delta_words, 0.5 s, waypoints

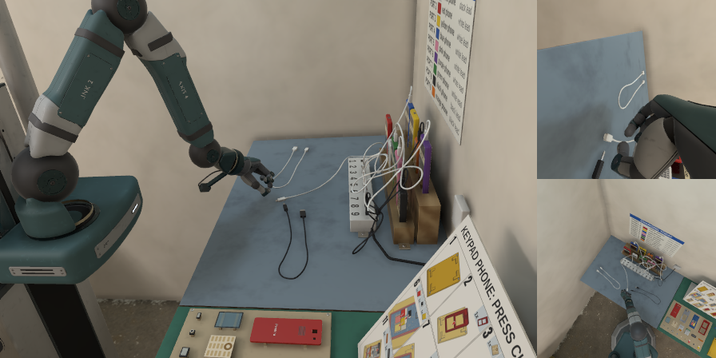R -50 562 1012, 63 76 -13, 21 0 98, 3, tips 18 34 106, 18 61 108, 6 43 74. Base. Camera 606, -5 46 89, 99 11 0

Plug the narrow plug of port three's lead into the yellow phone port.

R right 23 down 18 away 7 cw 1 open 11t499492500i499507500m500500500 B500500500
